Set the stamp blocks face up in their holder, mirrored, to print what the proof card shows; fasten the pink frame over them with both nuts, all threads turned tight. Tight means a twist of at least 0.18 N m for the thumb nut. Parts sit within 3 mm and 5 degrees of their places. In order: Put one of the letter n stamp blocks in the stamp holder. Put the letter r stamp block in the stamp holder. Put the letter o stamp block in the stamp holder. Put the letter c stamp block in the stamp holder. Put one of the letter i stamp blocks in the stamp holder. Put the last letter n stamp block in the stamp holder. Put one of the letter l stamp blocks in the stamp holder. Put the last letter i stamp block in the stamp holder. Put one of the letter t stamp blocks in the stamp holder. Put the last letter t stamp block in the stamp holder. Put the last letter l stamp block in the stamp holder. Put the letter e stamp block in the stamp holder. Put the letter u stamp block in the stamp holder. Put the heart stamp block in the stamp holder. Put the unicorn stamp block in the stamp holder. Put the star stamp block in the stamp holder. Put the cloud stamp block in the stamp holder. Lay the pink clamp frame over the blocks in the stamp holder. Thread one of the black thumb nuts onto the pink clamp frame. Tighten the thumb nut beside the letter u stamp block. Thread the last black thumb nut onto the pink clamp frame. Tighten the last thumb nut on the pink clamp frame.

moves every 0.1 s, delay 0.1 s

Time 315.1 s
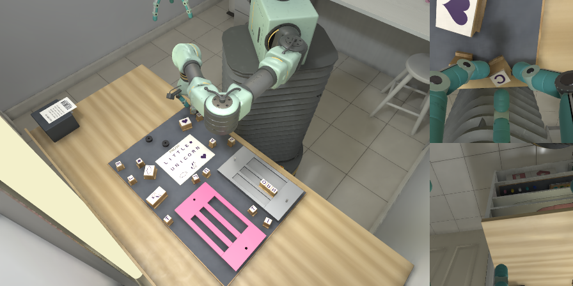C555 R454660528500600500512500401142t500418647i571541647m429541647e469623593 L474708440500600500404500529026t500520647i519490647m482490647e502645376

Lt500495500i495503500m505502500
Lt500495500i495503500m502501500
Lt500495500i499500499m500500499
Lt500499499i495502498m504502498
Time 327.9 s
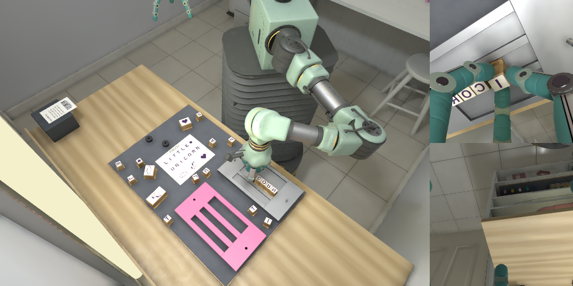C555 R454660528500600500512500401142t500418647i571541647m429541647e469624593 L527703364498600496428501570016t500514646i515493646m485493647e598657363

L502498500501499498500t500498499m506502497
L504498499501498496500
L504499498
L503500499501499498500i494503497
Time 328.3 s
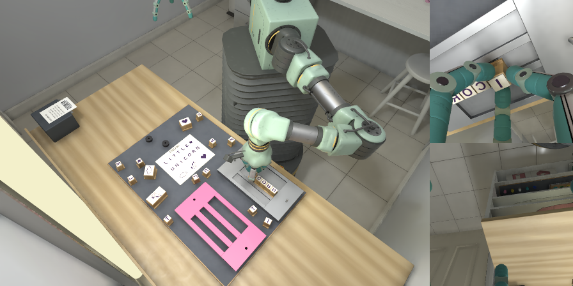C555 R454660528500600500512500401142t500418647i571541647m429541647e469624593 L528703363501600497427503569016t500514646i515493646m485493646e597656363

hold
L501501501
L501502501i494502498
L501503501
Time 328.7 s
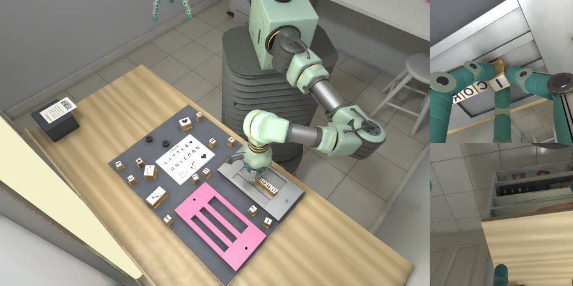C555 R454660528500600500512500401142t500418647i571541647m429541647e469624593 L528704363502600498427503568015t500514646i515493646m485493646e597656363

L501504501
L502504500
hold
hold
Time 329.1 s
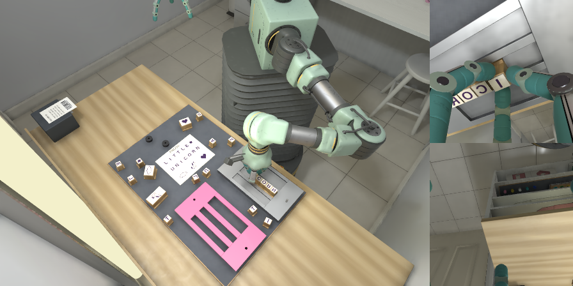C555 R454660528500600500512500401142t500418647i571541647m429541647e469624593 L528705363502600498427503568016t500514646i516493647m485493646e597656363

L501499501
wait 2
Lt500499500i497501499m503501499
Lt500499500i499500500m501500500
Lt500501500i501499500m499499500
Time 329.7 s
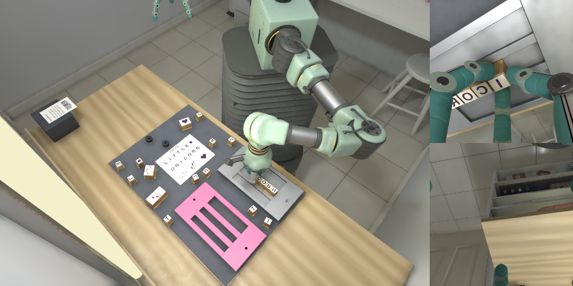C555 R454660528500600500512500401142t500418647i571541647m429541647e469624593 L528706363501600498427503568016t500514646i516493647m485493647e597656363

Lt500503500i502499500m498499500
L501497501t500505500i503498500m497498500
L501495501t500506500i504497500m496497500
L500486501i502497500m497497500e494500498
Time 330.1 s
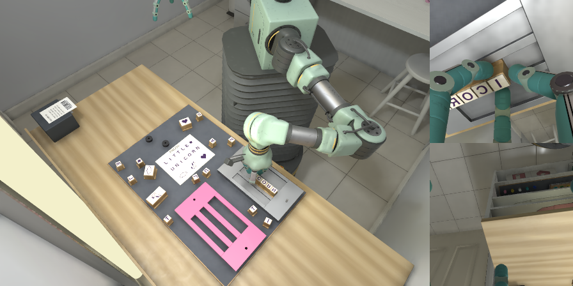C555 R454660528500600500512500401142t500418647i571541647m429541647e469624593 L529705363502600498427503568024t500519646i519491647m482491647e597656363

L498478504
L490473517500501500500t500502501
L480476532500503500500
L469483548500505500500
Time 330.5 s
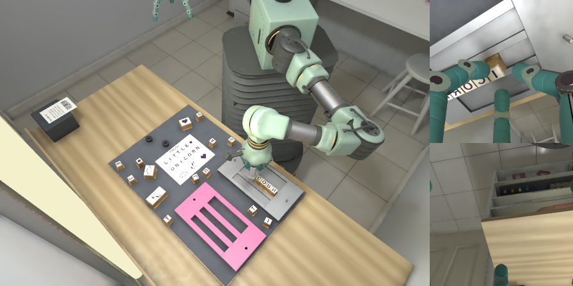C555 R454660528500600500512500401142t500418647i571541647m429541647e469624593 L526698367501600498428502569029t500522647i520489647m480489647e593655361

L462489559501507500500
L458494566501508500500
L456497569501508500500
L455498570501508501500
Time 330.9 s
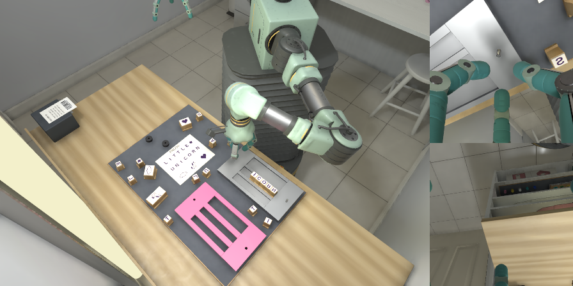C555 R454660528500600500512500401142t500418647i571541647m429541647e469624593 L512696386501600498434502575029t500523647i520489647m480489647e572652356

L455499570501508501500e409484502
L457499568502507501500
L459500565501507501500
L463501560501506501500
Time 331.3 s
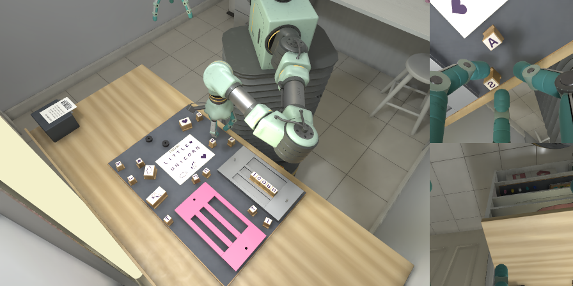C555 R454660528500600500512500401142t500418647i571541647m429541647e469624593 L497696408501600499441502580029t500523647i520489647m480489647e542647357

L465503555501506501500
L469505549502506500500
L472508544501505500500
L479511534501504500500
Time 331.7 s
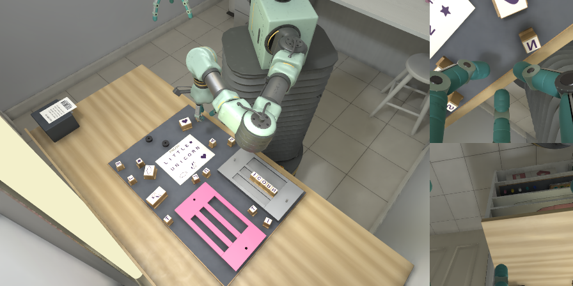C555 R454660528500600500512500401142t500418647i571541647m429541647e469624593 L485698425501600500446501584029t500523647i520489647m480489647e520647365

L485513524
L493510514
L497505506501501501500
L500501502
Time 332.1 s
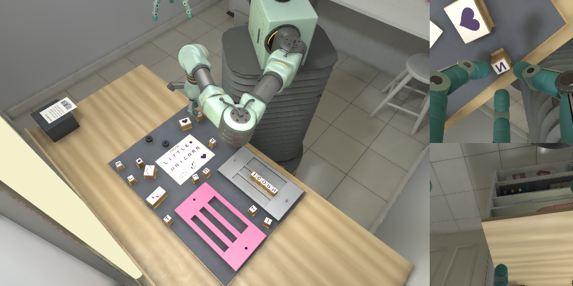C555 R454660528500600500512500401142t500418647i571541647m429541647e469624593 L481702431501600500448500585029t500523647i520489647m480489647e512649369

hold
hold
L501504500
L501509500
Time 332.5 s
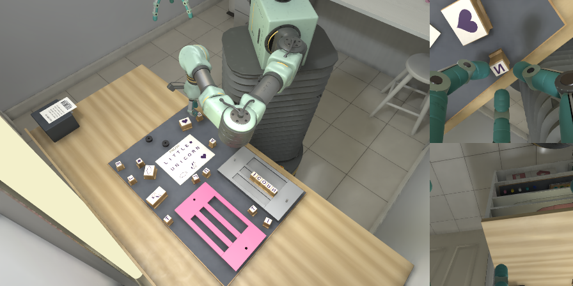C555 R454660528500600500512500401142t500418647i571541647m429541647e469624593 L481702431500600501448499586029t500523647i520489647m480489647e513649368

L501513500
L501513500
L501513500
L501511500t500495500i496502500m504502500
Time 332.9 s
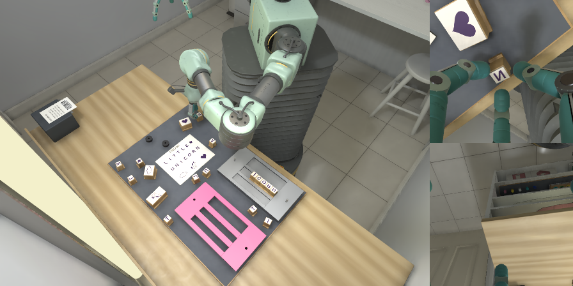C555 R454660528500600500512500401142t500418647i571541647m429541647e469624593 L481707431500600501448500586029t500523647i520489647m480489647e513652368

L501507500t500494500i495502500m505502500
Lt500494500i495503500m505502500
Lt500494500i495503500m505502500
L501499501t500494500i499500500m501500500
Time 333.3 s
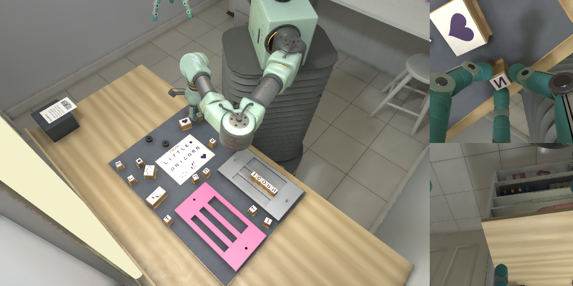C555 R454660528500600500512500401142t500418647i571541647m429541647e469624593 L481709431500600501448500586019t500516647i516491647m484491647e513653368

Lt500498499i497501499m502501499
Lt500497497i493504496m507504496
Li491505496m508504496
Li492504496
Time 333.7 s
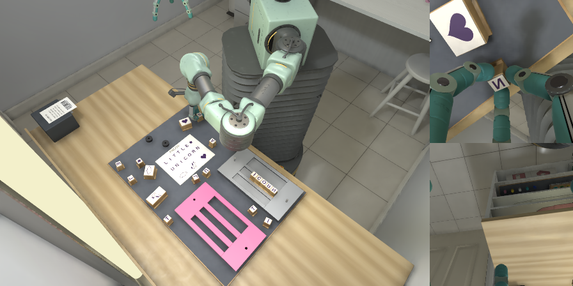C555 R454660528500600500512500401142t500418647i571541647m429541647e469624593 L481709431500600501448499586016t500514646i515493647m485492646e513653368

L501496500t500497499i493502497m507502497
L501492500
L503482497
L507474492499499500500
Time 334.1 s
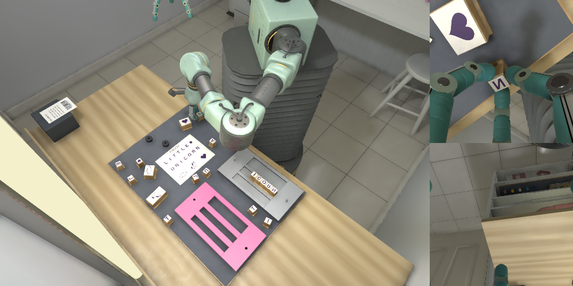C555 R454660528500600500512500401142t500418647i571541647m429541647e469624593 L481707430500600501448499586015t500514646i515493647m485492646e513652368

L515469480499497500500
L523469467499496500500
L531475454500494499500
L537481445500494499500
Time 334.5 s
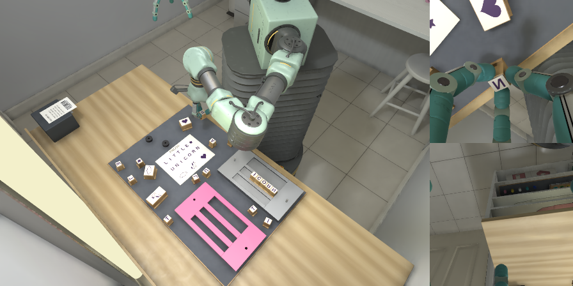C555 R454660528500600500512500401142t500418647i571541647m429541647e469624593 L487698421500600500445500584015t500514646i515493647m485492646e524647362

L541488439499493499500
L543493436499493499500
L544496435499492499500
L544498435499492499500
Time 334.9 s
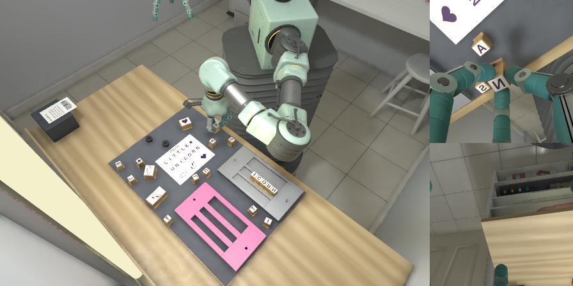C555 R454660528500600500512500401142t500418647i571541647m429541647e469624593 L501695401501600500438501579015t500514646i515493647m485492646e552649355

L542500438498492499500t500498499i492501497m508501497
L540502442498493499500
L536504448498494499500e557513508
L532507453499495499500e549512509
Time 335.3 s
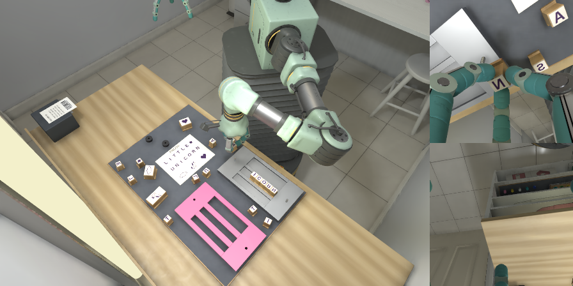C555 R454660528500600500512500401142t500418647i571541647m429541647e469624593 L514696381502600499432502573015t500513646i515492647m485492646e577653356

L527510460499495500500
L523513467499496500500t500499500
L517515477
L511515486
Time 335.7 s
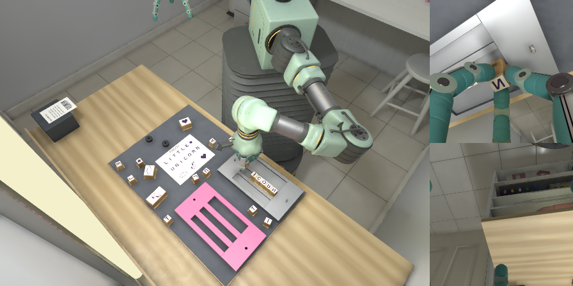C555 R454660528500600500512500401142t500418647i571541647m429541647e469624593 L522700369502600499429502570016t500514646i515492647m485492646e589656360

L505510493
L502505498
hold
L501499501
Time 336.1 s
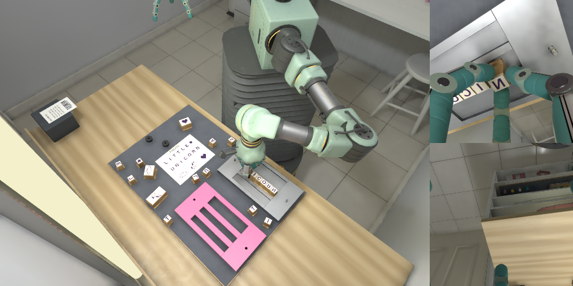C555 R454660528500600500512500401142t500418647i571541647m429541647e469624593 L523703367502600498428503570016t500514646i515492647m485492646e591657360

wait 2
L503498499501499500500
L504499497501498500500
L504500497
L502501499501499500500
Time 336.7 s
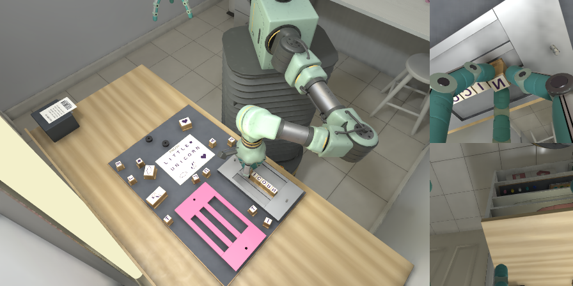C555 R454660528500600500512500401142t500418647i571541647m429541647e469624593 L524703366502600499428502569016t500514646i515492647m485492646e592657361

L501502501
L501503501
L501504501
L502504500
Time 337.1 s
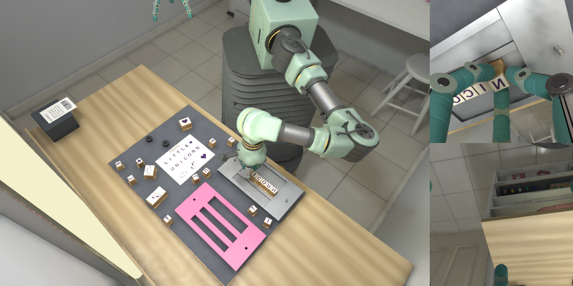C555 R454660528500600500512500401142t500418647i571541647m429541647e469624593 L524704366502600500427502569016t500514646i515492647m485492646e593657361

L502503500
hold
hold
hold
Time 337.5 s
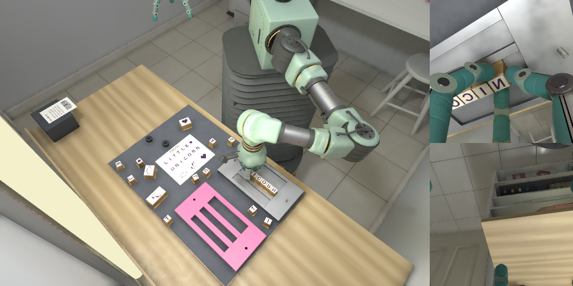C555 R454660528500600500512500401142t500418647i571541647m429541647e469624593 L525706366502600500427502569016t500514646i515492647m485492646e593657361

Li494501498m506501498
L501498501500499501500t500499500i498500499m502500499
Lt500501500i501500500m499500500
Lt500503500i502499500m498499500
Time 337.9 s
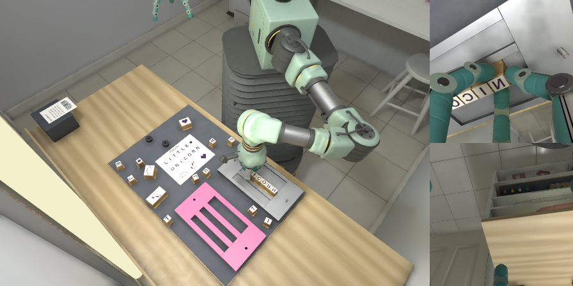C555 R454660528500600500512500401142t500418647i571541647m429541647e469624593 L525706366502600500427501568017t500514646i516492647m484491647e593657361

L501497501t500504500i503498500m497498500
L501495501t500505500i503497500m497498500
L501486501t500506500i503498500m497498500
L498477501m499499500
